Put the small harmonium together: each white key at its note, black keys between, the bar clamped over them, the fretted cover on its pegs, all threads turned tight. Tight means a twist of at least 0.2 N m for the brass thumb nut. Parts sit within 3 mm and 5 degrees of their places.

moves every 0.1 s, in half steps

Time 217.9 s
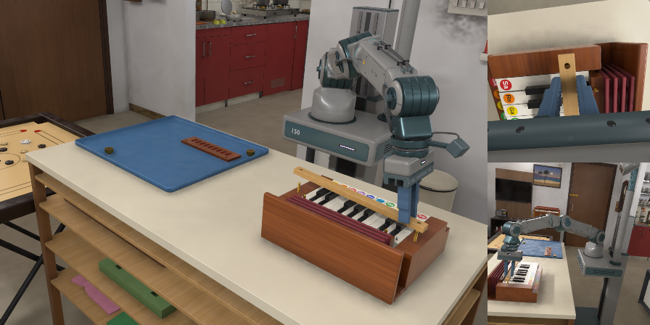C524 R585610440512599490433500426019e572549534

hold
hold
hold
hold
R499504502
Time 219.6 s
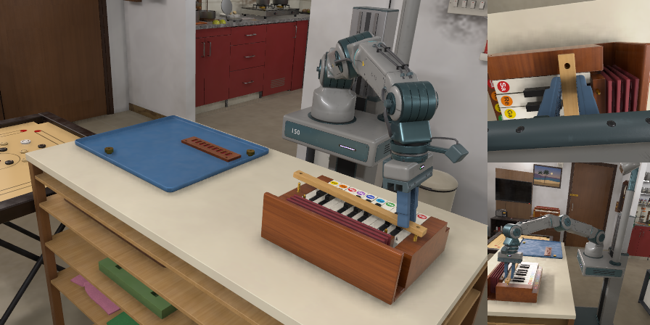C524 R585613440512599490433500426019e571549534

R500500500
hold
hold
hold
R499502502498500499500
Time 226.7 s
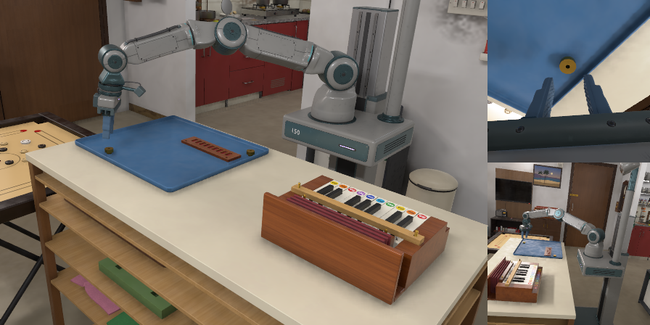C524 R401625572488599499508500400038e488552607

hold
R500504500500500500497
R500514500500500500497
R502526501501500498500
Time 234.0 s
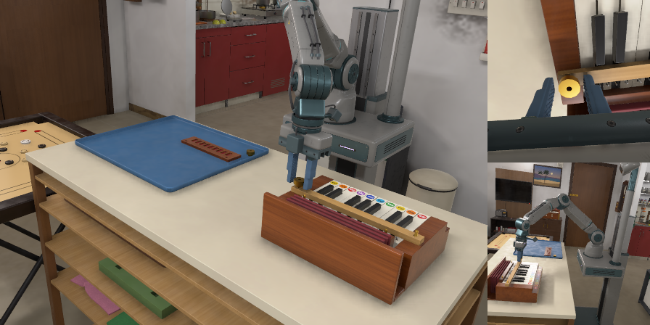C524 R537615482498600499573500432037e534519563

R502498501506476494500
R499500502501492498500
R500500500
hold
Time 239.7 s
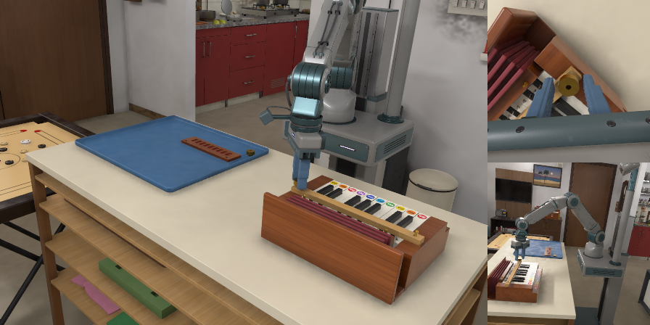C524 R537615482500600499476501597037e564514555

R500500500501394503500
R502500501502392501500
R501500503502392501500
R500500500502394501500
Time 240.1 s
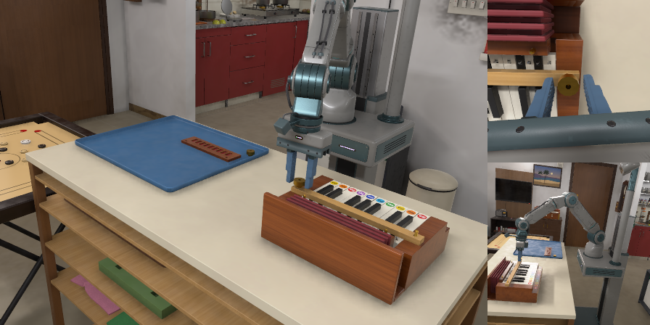C524 R538615482500600499413500550037e558513557

R500500500502394501500
R500500500502392501500
R500500500502392501500
R500500500502392501500
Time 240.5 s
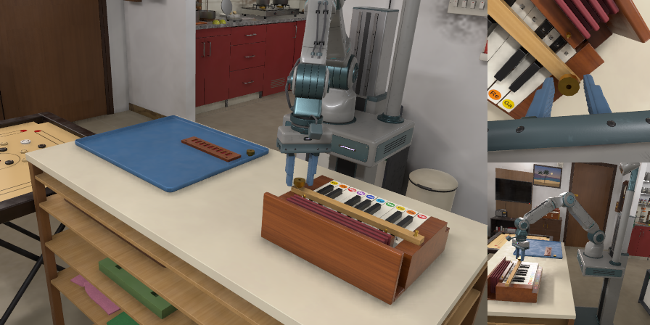C524 R538615482500600499402500481037e551514559

R500500500500394500500
R499500502500394500500
R501500503502392501500
R502500501501392503500
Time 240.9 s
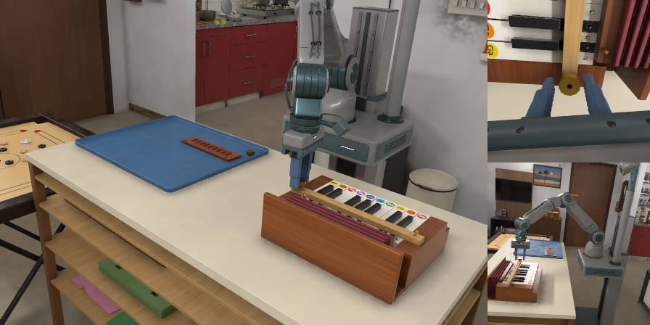C524 R538615482500600500455500411037e544515560

R501500498499394502500
R500500500502394501500
R499500502502406501500
R500500500500428500500
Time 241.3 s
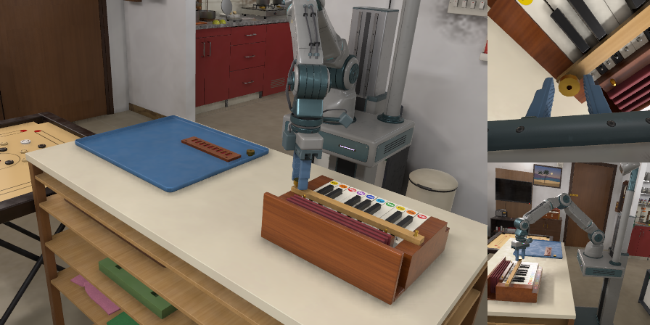C524 R538615482500600500526500403037e538518562

R500498500500456500500
R500498500500482500500
hold
hold
R500500500500500500486
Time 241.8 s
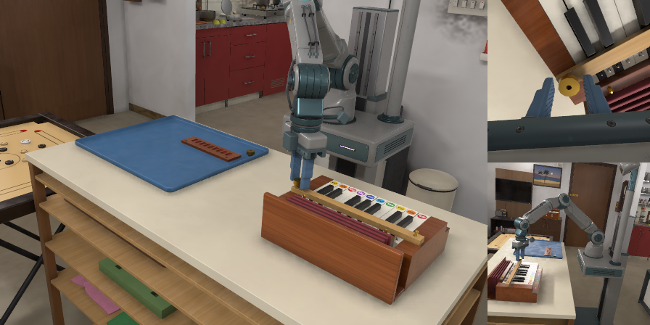C524 R538614482500600500539500408037e536518562

R500500500500508500500
R498500499500522500500
R498500499500546500500
R498500499498574499500
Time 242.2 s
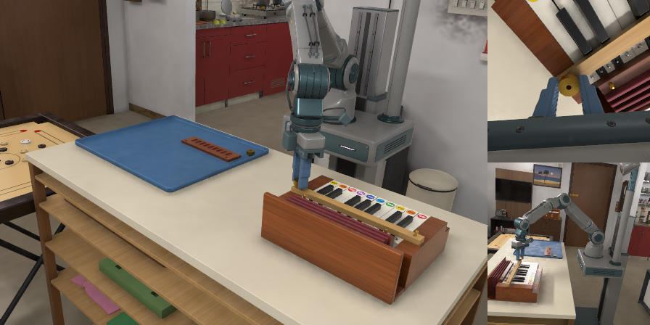C524 R538614482500600500522500402026e538518562

R498500499498590499496
R498500499500592500500
R498500499500592500500
R497500501498594499500
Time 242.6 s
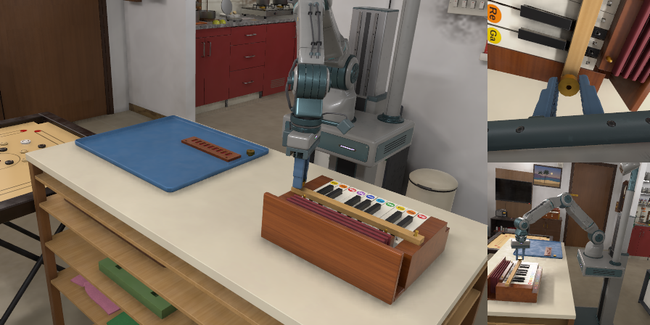C524 R538615482500600500456500410026e543516560

R497500501498594499500
R499498502500592500500
R499498502500592500500
R499498502500594500500
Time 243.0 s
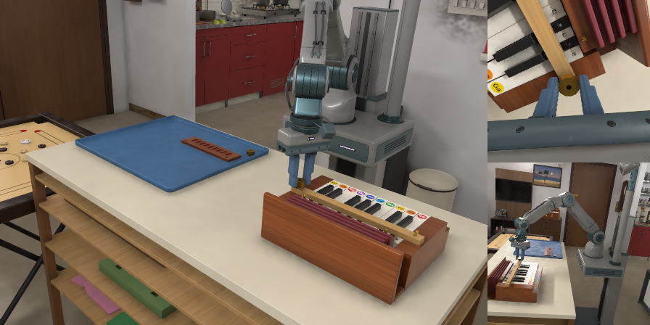C524 R538615481500600499408500460026e549514559

R499498502498594499500
R499498502498594499500
R500498500501594498500
R500498500501592498500
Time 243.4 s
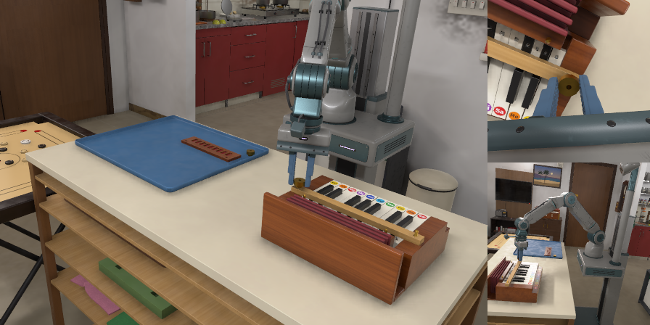C524 R538615481500600500405500530026e555514557

R500498500498592499500
R500498500498594499500
R500498500498594499500
R500498500498592499500
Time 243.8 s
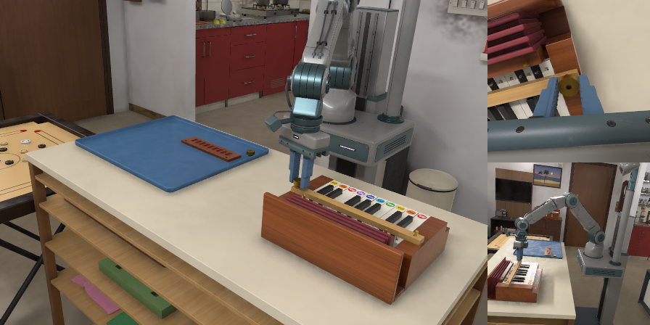C524 R537615482500600500447500585026e561514556

R500496500498592499500
R500496500499594497500
R500496500498594499500
R500496500498592499500
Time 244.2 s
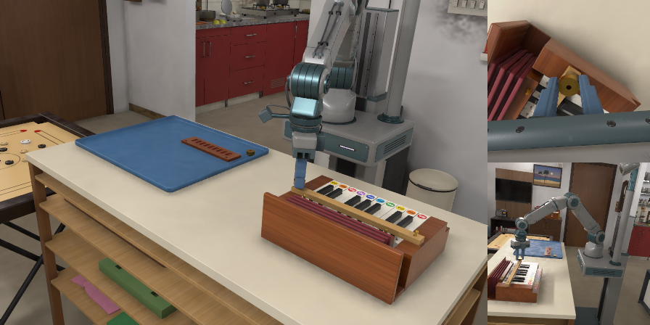C524 R537615482500600500514500599026e566514554

R500496500498592499500
R500496500498594499500
R501496498498594499500
R501496498498592499500
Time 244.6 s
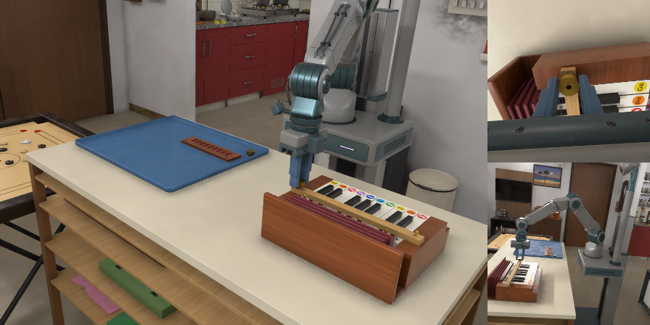C524 R537615482500600500569500573026e572515552

R500498500498592499500
R498498499498590499500
R498498499500578500500
R498498499500560500500
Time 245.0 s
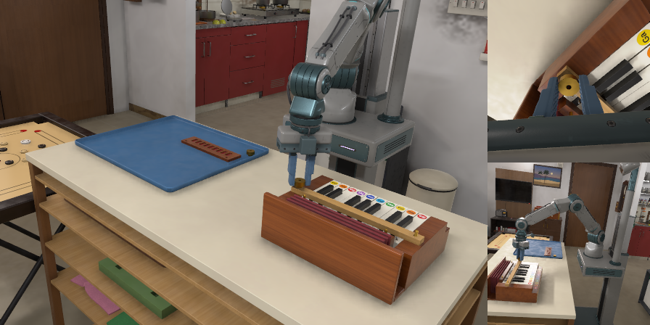C524 R538615482500600500600500507026e577517550

R498498499500534500500
hold
hold
R500500500500500500500
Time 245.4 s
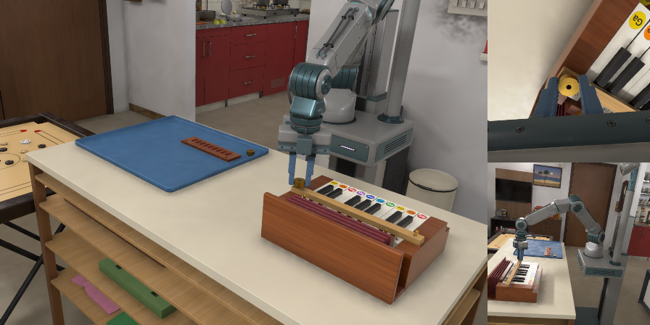C524 R538615482500600500600500492026e578518550

hold
hold
hold
R498498499500484500511
R498498499500466500500
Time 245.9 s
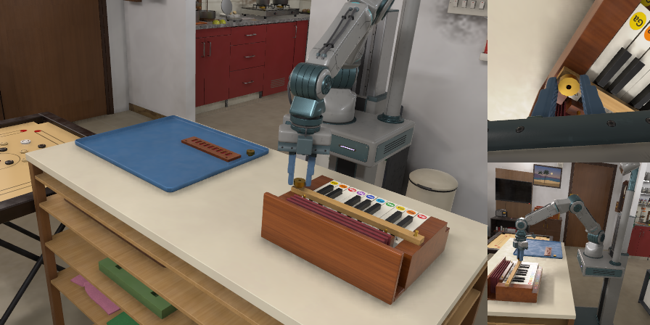C524 R538615482500600500600500493028e578518550

R499498502500436500500
R500500500499408502500
R500500500499394502500
R500500500502392501500
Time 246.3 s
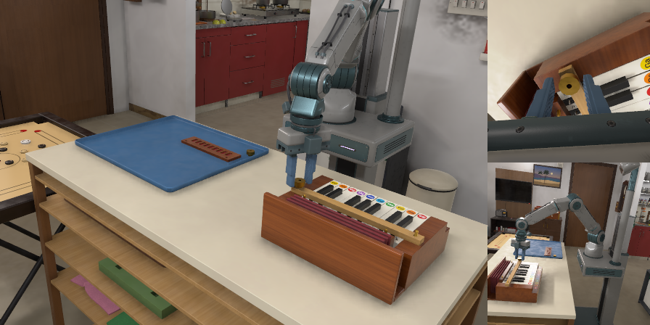C524 R538615482500600499584500555037e573516552

R499500502502394501500
R500500500502394501500
R500500500502392501500
R500500500501392503500
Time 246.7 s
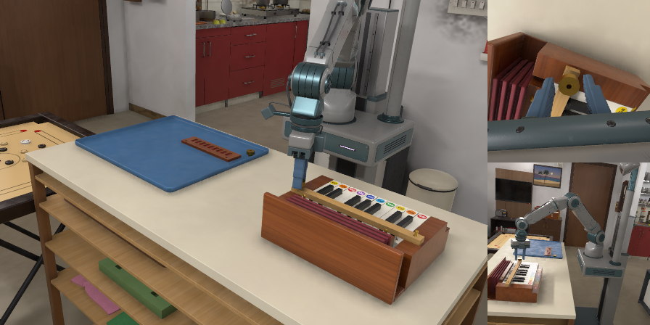C524 R537615482500600500518500598037e567514554

R500500500499392502500
R500500500502394501500
R499500502502394501500
R500500500502392501500
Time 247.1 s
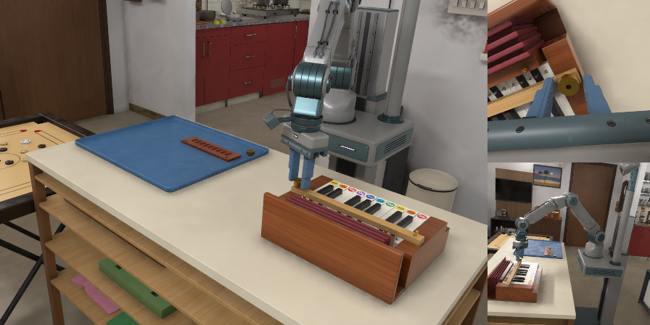C524 R537615482499600499450500587037e560513556

R500500500502392501500
R500502500502394501500
R500502500502394501500
R500500500502392501500
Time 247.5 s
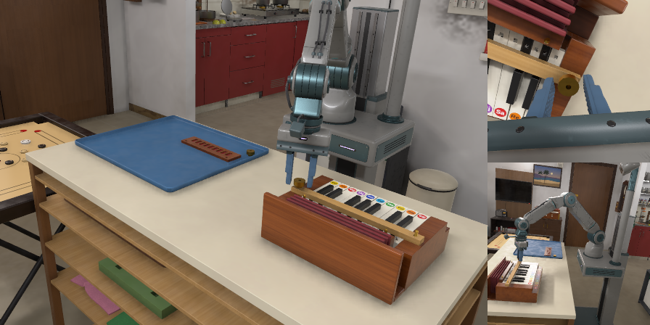C524 R537615481500600499403500523037e553514558

R500500500502392501500
R500500500502394501500
R500500500500394500500
R500500500500392500500
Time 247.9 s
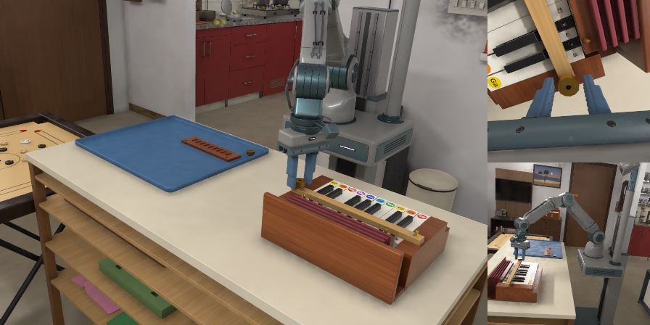C524 R538615481500600499422500437037e547515560

R499500502501392503500
R500500500501394503500
R502500501502394501500
R500500500502396501500
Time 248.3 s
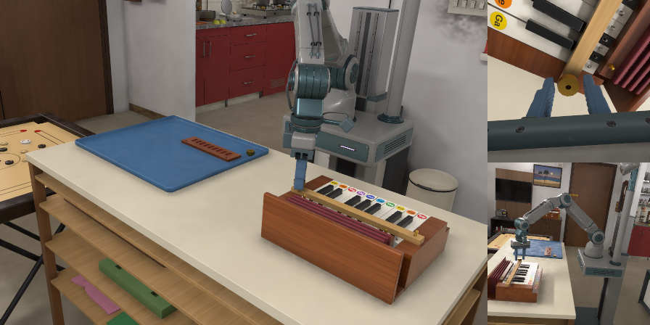C524 R538615481500600499482499402037e540517561

R500500500500414500500
R500500500500438500500
R500500500500466500500
hold
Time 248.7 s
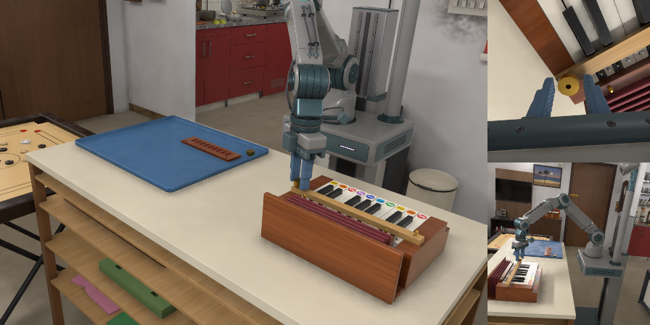C524 R537615481500600499539499408037e536519562

hold
hold
R500500500500508500486
R500500500500520500500
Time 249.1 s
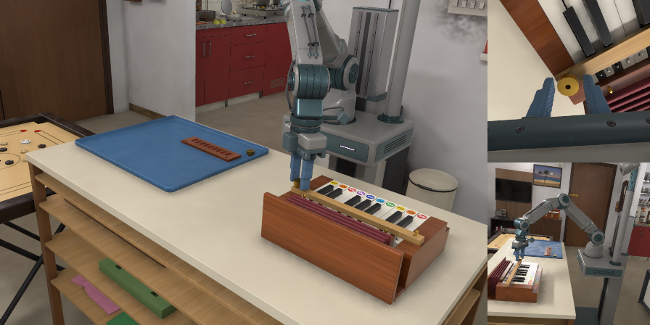C524 R537615481500600499538499407031e536519562

R500498500500544500500
R500498500498570499500
R500498500498588499500
R500498500498594499500
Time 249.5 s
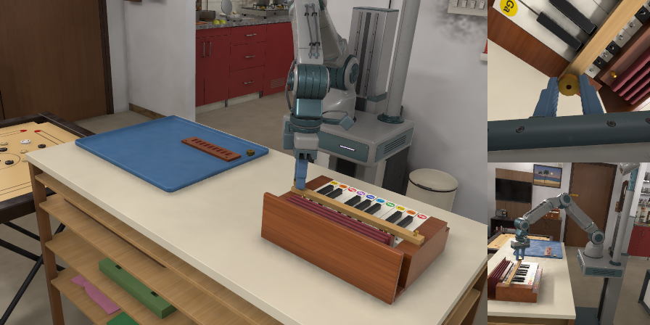C524 R537615482500600499500499400026e540517561

R500498500498594499500
R500498500498592499500
R500498500498592499500
R498498499498594499500
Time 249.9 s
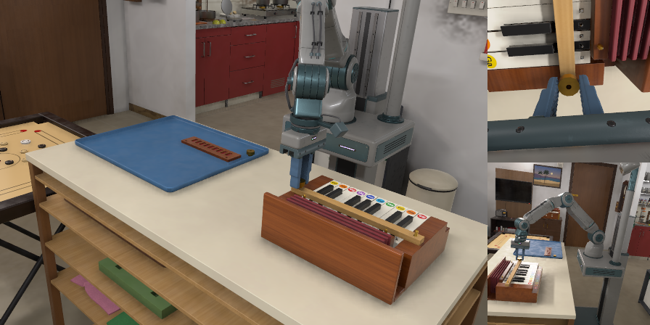C524 R537615482500600499429499430026e546515560

R498498499500594500500
R498496499500594500500
R500496500498592499500
R500496500498592499500
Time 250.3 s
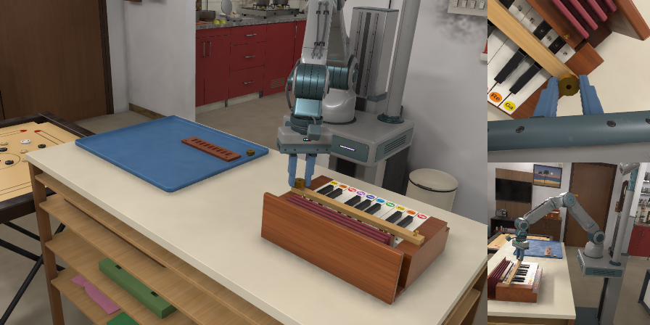C524 R538615482500600500400500493026e552514558

R500496500498594499500
R498496499498594499500
R498496499498594499500
R498496499498594499500
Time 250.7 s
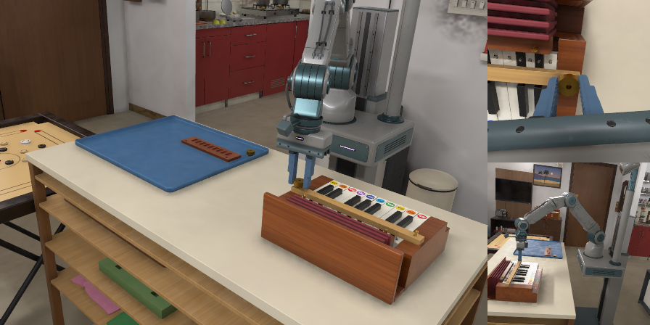C524 R538615482500600500420500559026e558514557

R498496499498592499500
R498496499498592499500
R498496499498594499500
R500496500498594499500
